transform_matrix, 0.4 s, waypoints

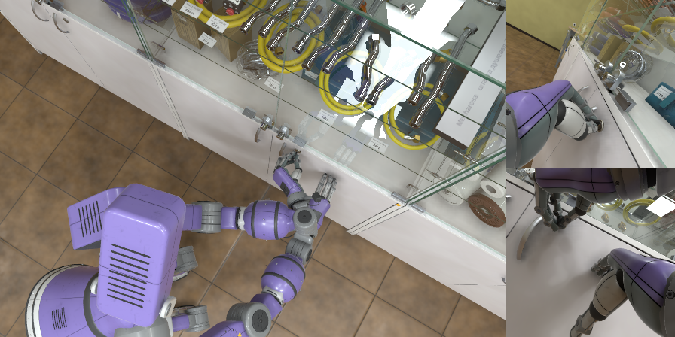R 640 202 204, 41 63 -65, 50 44 74, 96, tips 15 -12 123, 21 106 124, 4 106 125, -12 106 121. L 578 303 310, 56 71 -42, 78 -63 -3, 0, tips 14 -42 123, 20 -55 126, 3 -57 127, -13 -48 121. Camera 360 -31 1678, 6 23 -97, 97 -25 0
right matrix: -0.760 0.501 0.414 0.640 0.636 0.440 0.634 0.202 0.136 0.745 -0.653 0.204; gripper: 0.096; thumb: 0.015 -0.012 0.123; index: 0.021 0.106 0.124; middle: 0.004 0.106 0.125; ring: -0.012 0.106 0.121
left matrix: 0.286 0.776 0.563 0.578 0.308 -0.630 0.713 0.303 0.907 -0.030 -0.419 0.310; gripper: 0.000; thumb: 0.014 -0.042 0.123; index: 0.020 -0.055 0.126; middle: 0.003 -0.057 0.127; ring: -0.013 -0.048 0.121

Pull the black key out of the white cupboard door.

right matrix: -0.763 0.509 0.398 0.642 0.631 0.453 0.630 0.206 0.140 0.732 -0.667 0.204; middle: 0.002 0.123 0.121
left matrix: 0.291 0.779 0.556 0.572 0.307 -0.626 0.716 0.309 0.906 -0.038 -0.422 0.310; thumb: 0.020 -0.077 0.103; index: 0.019 -0.032 0.115; middle: 0.005 -0.043 0.120; ring: -0.013 -0.049 0.121
